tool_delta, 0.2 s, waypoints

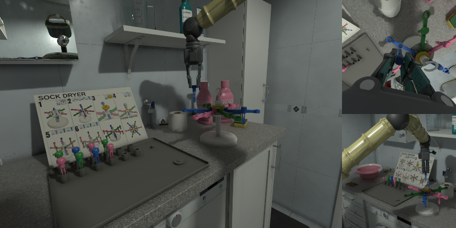R 103 35 772, 0 100 1, 99 0 -14, 20. Base. Camera 307, -1 22 98, 100 5 0

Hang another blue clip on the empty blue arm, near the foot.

R510501510501500500480 B500500500
